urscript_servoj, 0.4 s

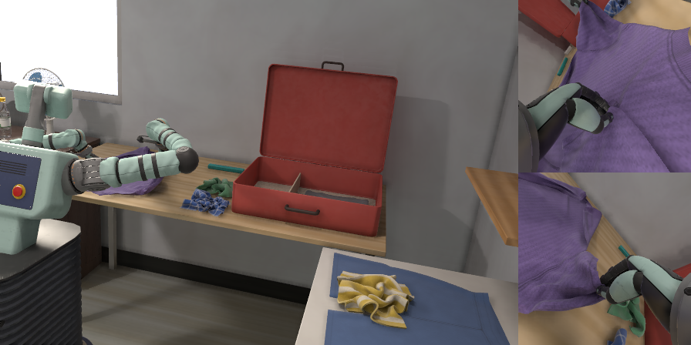R joints 86 95 -47 120 102 -87 79, 560 -296 127, 0 0 -100, 100 -1 0, 0, tips 12 38 102, 17 45 105, 4 45 104. L joints 84 48 -51 102 98 -78 26, 572 27 13, -1 0 -100, -45 89 0, 0, tips 14 -38 100, 18 -51 103, 4 -50 103. Torso joints 86. Base. Camera -1209 -1098 748, 93 21 -31, 24 -97 8
servoj([1.4969, 1.6579, -0.8236, 2.1025, 1.7832, -1.5111, 1.3709]) # right
rq_move(255) # right
set_thumb([0.012, 0.038, 0.102]) # right
set_index([0.017, 0.045, 0.105]) # right
set_middle([0.004, 0.045, 0.104]) # right
servoj([1.4703, 0.8401, -0.8897, 1.7836, 1.7075, -1.3586, 0.4604]) # left
rq_move(255) # left
set_thumb([0.014, -0.038, 0.100]) # left
set_index([0.018, -0.051, 0.103]) # left
set_middle([0.004, -0.050, 0.103]) # left
set_torso([0.086])
set_base([0.000, 0.000, 0.0000])

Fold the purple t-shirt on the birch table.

servoj([1.4972, 1.6560, -0.8240, 2.0996, 1.7835, -1.5120, 1.3699]) # right
set_thumb([0.016, 0.059, 0.091]) # right
set_index([0.016, 0.027, 0.096]) # right
set_middle([0.004, 0.038, 0.101]) # right
servoj([1.4738, 0.8269, -0.8939, 1.7675, 1.7027, -1.3570, 0.4567]) # left
set_thumb([0.016, -0.054, 0.092]) # left
set_index([0.017, -0.035, 0.098]) # left
set_middle([0.004, -0.041, 0.101]) # left
set_base([0.000, 0.000, -0.0001])
